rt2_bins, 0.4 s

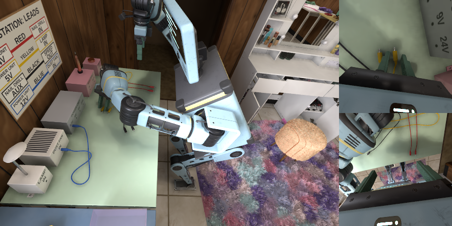R 425 -78 327, 0 0 -100, 0 -100 0, 110. L 618 15 15, 20 37 -91, 89 -45 1, 30. Base. Camera 349 698 729, -10 -69 -72, -99 1 14

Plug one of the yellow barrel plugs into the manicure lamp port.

0 128 128 128 128 128 128 0 128 128 128 128 128 128 254 128 128 128
